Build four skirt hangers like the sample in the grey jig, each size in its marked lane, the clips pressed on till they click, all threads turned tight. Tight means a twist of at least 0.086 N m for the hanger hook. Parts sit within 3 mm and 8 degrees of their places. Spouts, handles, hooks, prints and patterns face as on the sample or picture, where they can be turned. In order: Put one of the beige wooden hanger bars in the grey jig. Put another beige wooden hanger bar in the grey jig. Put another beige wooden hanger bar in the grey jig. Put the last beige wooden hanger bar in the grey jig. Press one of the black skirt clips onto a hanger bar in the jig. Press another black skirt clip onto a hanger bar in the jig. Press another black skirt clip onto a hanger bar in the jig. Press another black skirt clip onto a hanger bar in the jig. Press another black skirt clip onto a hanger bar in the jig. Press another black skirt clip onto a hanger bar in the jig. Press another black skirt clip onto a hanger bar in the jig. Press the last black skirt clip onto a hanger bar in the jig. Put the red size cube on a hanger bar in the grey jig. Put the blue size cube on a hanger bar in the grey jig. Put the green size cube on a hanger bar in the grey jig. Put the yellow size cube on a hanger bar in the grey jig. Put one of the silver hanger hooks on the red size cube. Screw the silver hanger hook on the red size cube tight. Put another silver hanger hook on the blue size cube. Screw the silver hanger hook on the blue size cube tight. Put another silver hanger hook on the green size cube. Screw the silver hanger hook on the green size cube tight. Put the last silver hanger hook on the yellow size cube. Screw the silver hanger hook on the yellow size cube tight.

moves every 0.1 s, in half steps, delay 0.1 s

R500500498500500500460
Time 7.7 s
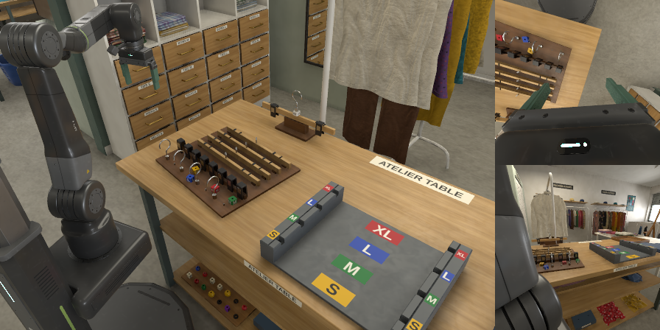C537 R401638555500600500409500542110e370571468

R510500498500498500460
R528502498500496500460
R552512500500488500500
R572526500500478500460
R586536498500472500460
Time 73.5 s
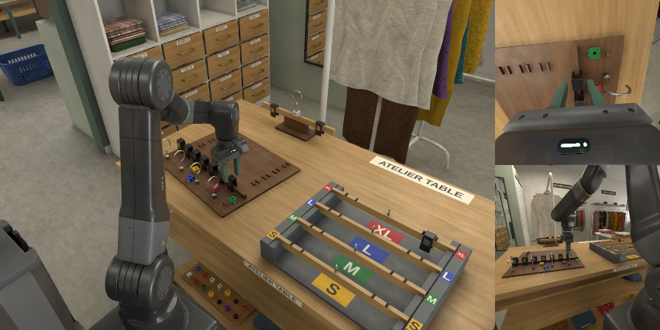C537 R476695494500600500424500435038e442580429

R500522498
hold
R500502498
R500498498500500500462
hold
hold
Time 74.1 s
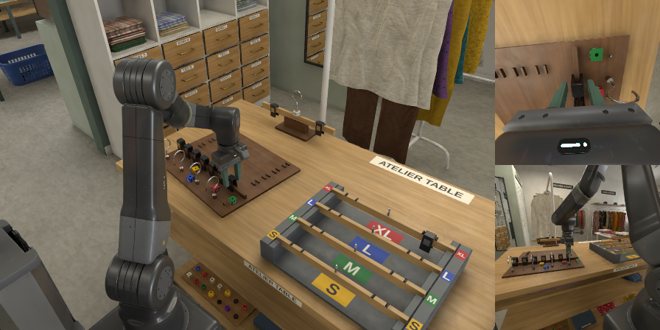C537 R476699494500600500424500435038e443581431

hold
hold
hold
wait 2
R498482498
R500466496
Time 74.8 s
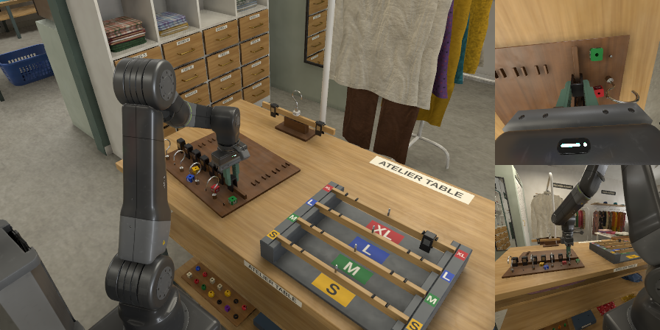C537 R476699494500600500424500435021e443581431

R510464492
R526468488
R552472480500498500500
R576474470
R590476464500498500500
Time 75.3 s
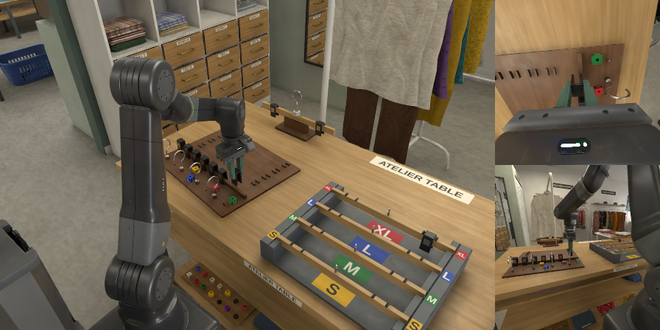C537 R482690492500600500424500434021e444579426

R594478464500496498500
R594480464
R594480464500498498500
R594482462500496500500
R592482462
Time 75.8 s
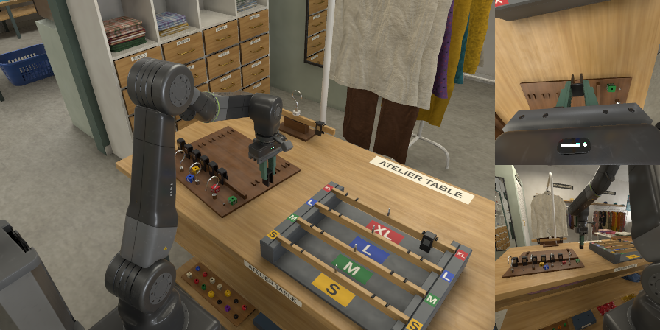C537 R508684482500600500426500433021e454580423

R592480464500498498500
R592480464500496498500
R592482462
R592482462500498500500
R592480464500496500500
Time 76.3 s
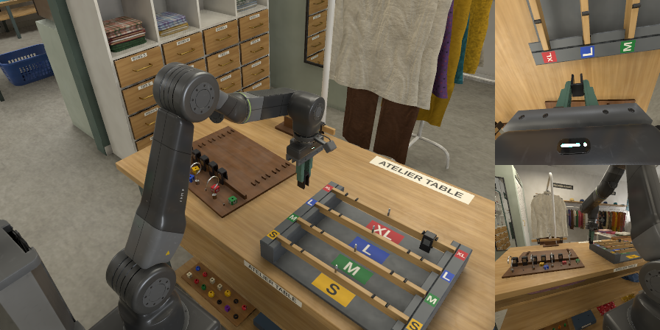C537 R535679472500600500428500430021e466583423

R590482466
R582488468500498498500
R572492472500498498500
R558498478
R544504482500498500500
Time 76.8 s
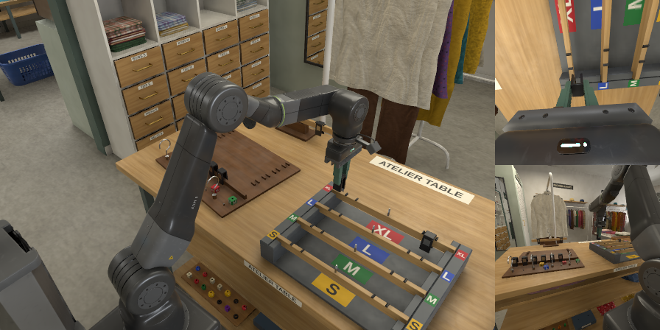C537 R559676463500600500430500428021e480590423

R528510488
R514512494
R504508498500500498500
hold
hold
